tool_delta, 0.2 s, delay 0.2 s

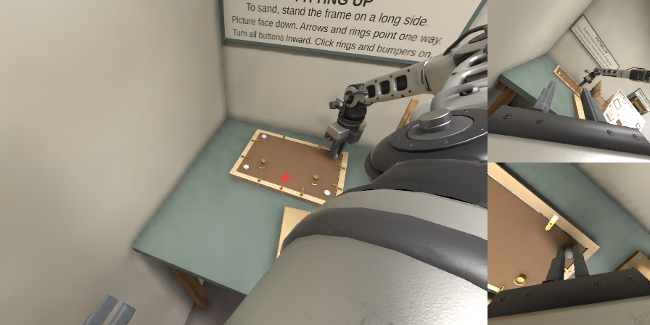R 304 502 530, 0 100 0, 89 0 46, 17. L -191 388 71, 37 0 93, 78 -55 -31, 49. Base. Head -47 46. Camera 539, 0 72 70, 100 0 0

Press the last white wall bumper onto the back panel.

R500500520500500500483 B500500500
